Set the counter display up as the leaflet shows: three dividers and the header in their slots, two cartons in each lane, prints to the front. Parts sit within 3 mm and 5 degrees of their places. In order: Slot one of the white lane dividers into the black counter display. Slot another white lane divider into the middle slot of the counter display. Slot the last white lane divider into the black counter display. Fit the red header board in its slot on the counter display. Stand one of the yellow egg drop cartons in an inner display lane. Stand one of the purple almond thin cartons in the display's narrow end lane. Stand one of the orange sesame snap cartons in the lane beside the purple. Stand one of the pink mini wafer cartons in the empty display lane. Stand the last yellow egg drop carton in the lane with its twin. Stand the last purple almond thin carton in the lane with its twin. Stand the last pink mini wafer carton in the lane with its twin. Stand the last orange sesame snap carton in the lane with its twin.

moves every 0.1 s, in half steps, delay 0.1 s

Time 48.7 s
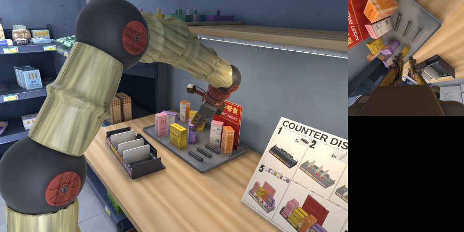C523 R531599464472578556452539422017e482511352

R629486515492538557500
R629484517491534551500
R626484520492528543500
R624482524492522531500
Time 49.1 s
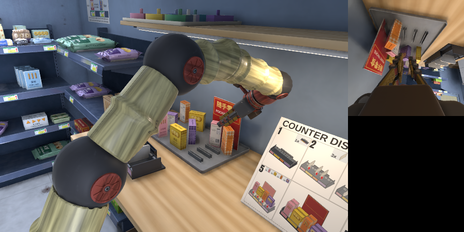C523 R555597467460570559427514434017e500522359

R614482524494514521500
R595484523496508510500
R574488519499504504500
R548488517
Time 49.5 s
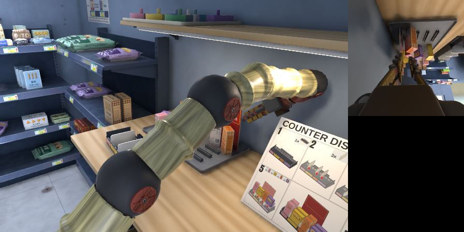C523 R579593472456567560420501440017e524545368

R525492508
hold
R498496500
R496498499
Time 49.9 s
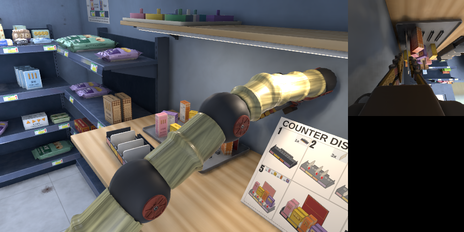C523 R583593473456566560420501440017e527551370

hold
hold
hold
R494498499
hold
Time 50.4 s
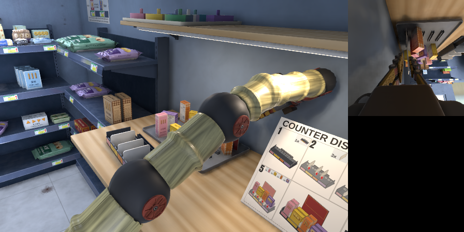C523 R583593473456566561420501440017e527551370

hold
hold
R489506502
R484516509
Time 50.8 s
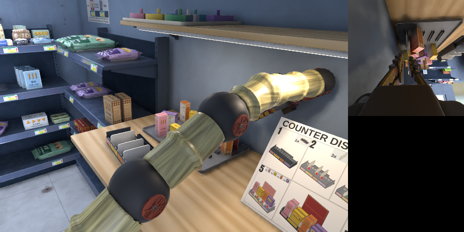C523 R583593474456566561420502440017e527551370

R474528522
R468536531500500500500
R463544536
R467544537
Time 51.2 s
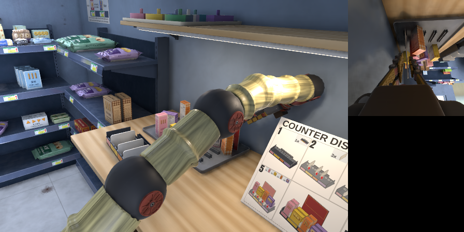C523 R576601480456566560420501440017e524550373

R472538534500500500500
R477530526
R480522519
R486514510
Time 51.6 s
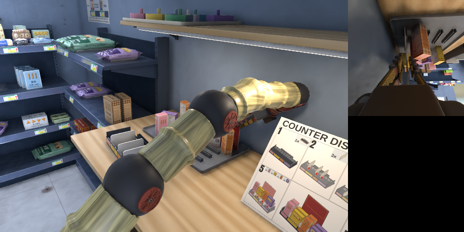C523 R572609487456566560420501440017e522552377

R493504503
hold
hold
R501496496500500500483
hold
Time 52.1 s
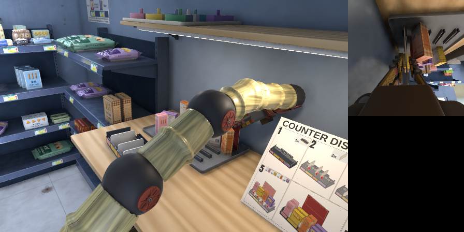C523 R571610488456566560420501440017e522552377

hold
hold
hold
hold
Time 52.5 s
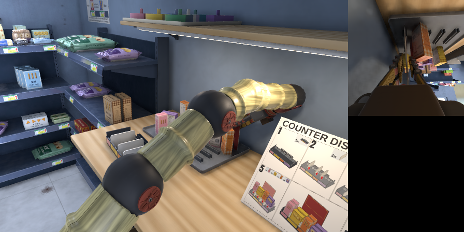C523 R571610488456567560420501440015e522552377

hold
hold
hold
hold
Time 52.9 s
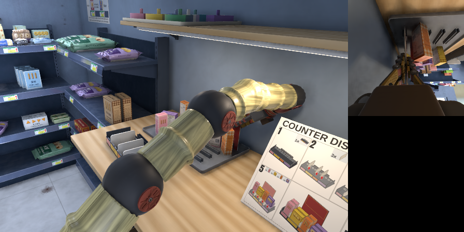C523 R571610488456567560420501440003e522552377

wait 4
R499494496
hold
hold
R499482496
R499466496
R499450496
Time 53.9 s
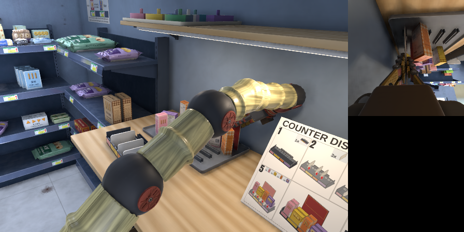C523 R571609488456567560420501440003e522552377

R496440497
R494422501506500501500
R491406503512500502500
R483402503519498505500
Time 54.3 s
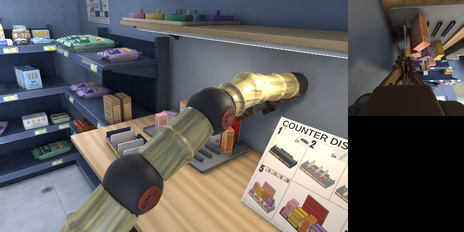C523 R571598488456566561420502440003e521550377

R471406503523496510500
R454430498522494514500
R435454489517492517500
R415482477511494518500
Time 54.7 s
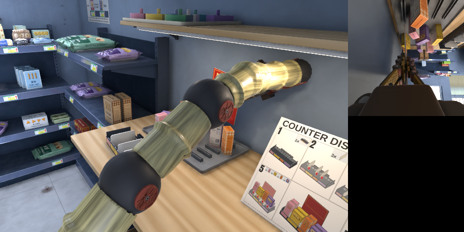C523 R564579489450553568421505438003e516541372

R398498466507496516500
R391510461502498511500
R389514460497500506500
R391516460494502501500
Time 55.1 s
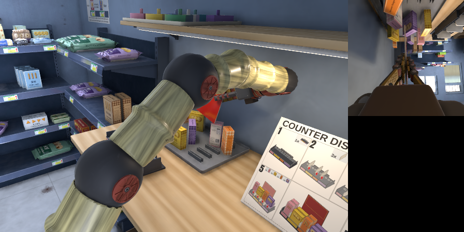C523 R543580483444544570422501437003e503526364

R393516461492504497500
R393514461491504494500
R393516463489506494500
R391522464491506494500
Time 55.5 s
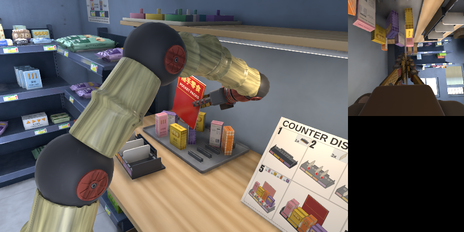C523 R521584476448549570420499441003e486513354

R392524467493508495500
R394528469493508495500
R397530472493506495500
R409530476495504495500
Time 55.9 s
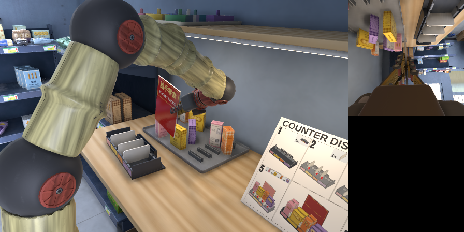C523 R499590470454554571416500446003e470506345

R427524479497504495500
R448516485
R466508488498502498500
R483504493
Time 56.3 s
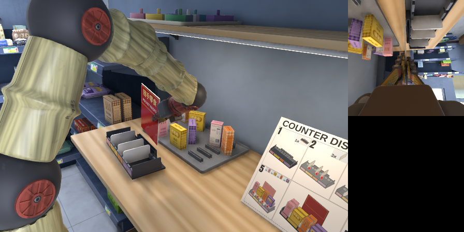C523 R485595467458557571414501448003e465505340

hold
hold
hold
hold
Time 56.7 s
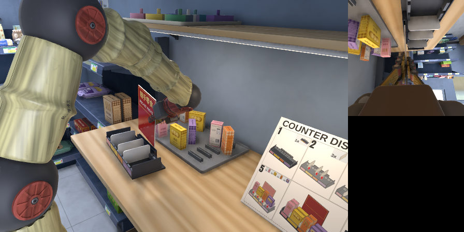C523 R483596467459558570414501449003e463504340

hold
R498498498
R500504498502498502500
R500508498
R500508498
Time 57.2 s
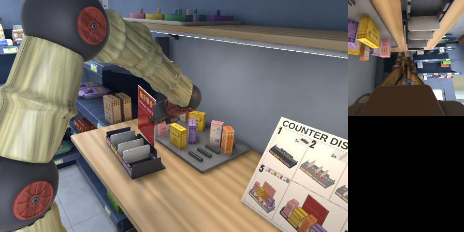C523 R483597467457557570415501448003e464505341

R500506498
R500506498500500500500
R501508496498500500500
R501508496
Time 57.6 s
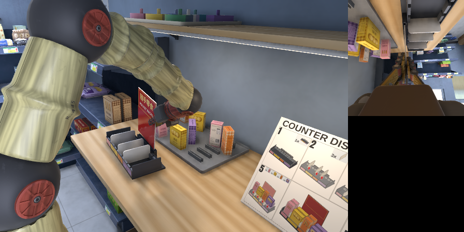C523 R483599467457557570415500448003e465505342

R501506496496500497500
R501504496494500497500
R501504496494500497500
R498504498494500497500
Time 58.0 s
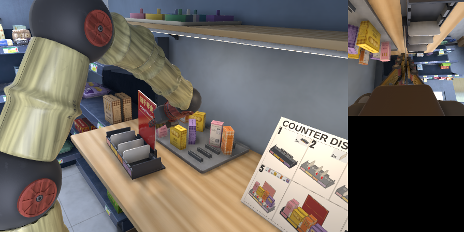C523 R483601467458560568415500448003e465505342

R498506500493500495500
R498504500493500495500
R498506500494500497500
R498506500494500497500
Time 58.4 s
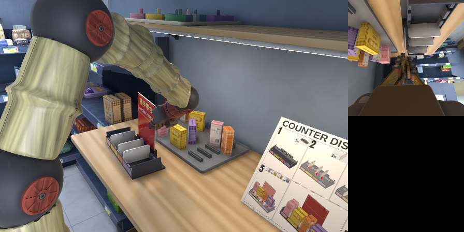C523 R483602468460563566415500448003e465505343

R498508502
R498508502496500497500
R498508500
R498508500
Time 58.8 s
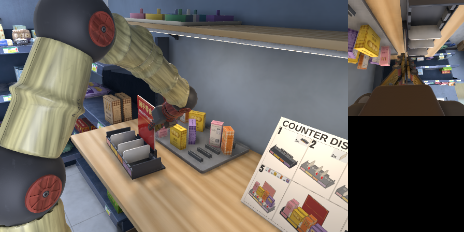C523 R482605468461566564415500448003e465506345

R498508500500500500500
R498508500
R498508498
R498508498
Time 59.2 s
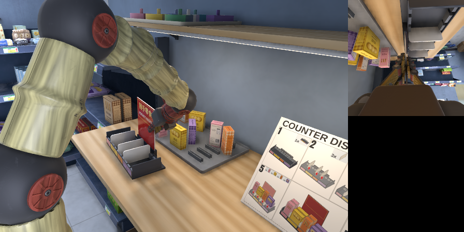C523 R482608469461566564415500447003e466506346

R498506498
hold
R498500498500500500500
hold
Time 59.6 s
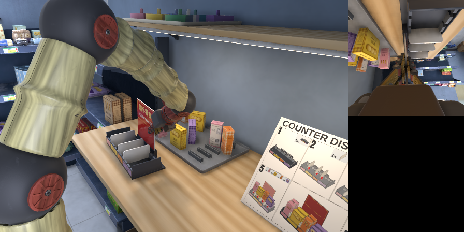C523 R482609469461566564415500448003e466507347

hold
R500496498
hold
hold
hold
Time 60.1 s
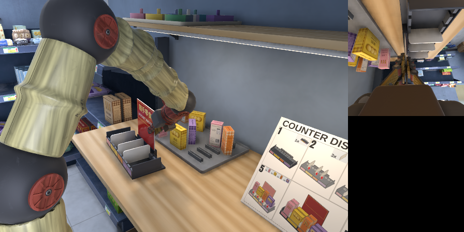C523 R482609469461567564415500448003e466507347

R499496496502500500511
hold
hold
R500496498500500500500
R500496498
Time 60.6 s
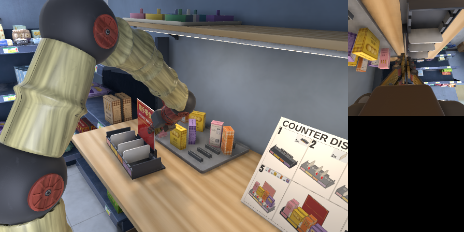C523 R482609469461566564415500448008e466507347

hold
R501496496
R507492485
R513486472
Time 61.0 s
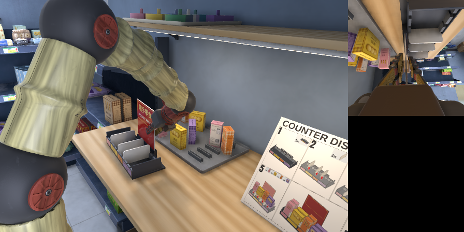C523 R482609469461566564415500448017e466507346

R527476452
R538470436500500500540
R536470433500500500540
R528474442501498496540
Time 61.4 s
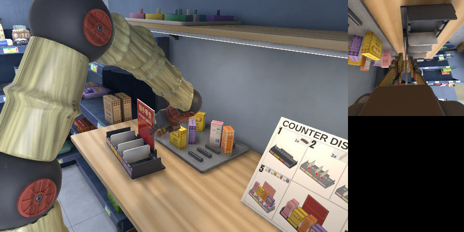C523 R488604459461566564415500448017e464504338

R516482456503490484540
R508488465507480471540
R501490472512468457540
R498492475515462450540
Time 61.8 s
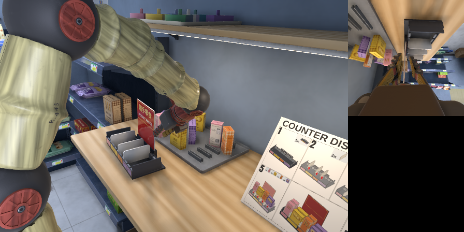C523 R491601450465569563421514441030e460502332

R497492481516458446540
R497494483514456444540
R498494486510456443540
R497494485508456445538
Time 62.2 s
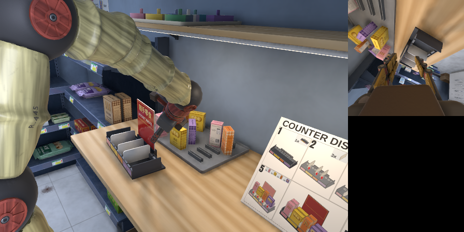C523 R491601447472573562449543426057e457502327

R495494485505456446500
R495494485503456446500
R496494487501456445500
R496494487500454445500
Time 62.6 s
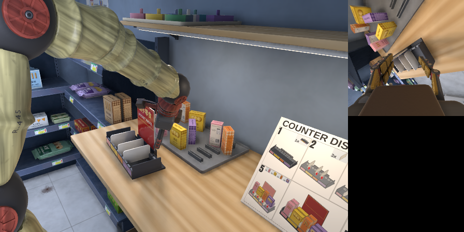C523 R490600445484580558494558419084e452501322

R494496487497454447500
R494494487493454448500
R494494487491454450500
R494494487487452449500
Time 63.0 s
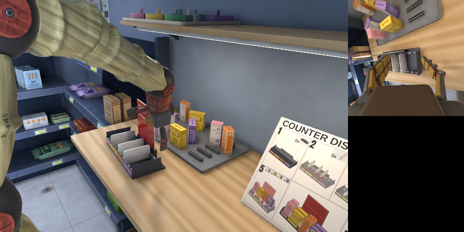C523 R489600443497585553542550424095e450501318

R494496487484452453500
R492494486482452454500
R493494484481456460500
R491494484479460468500
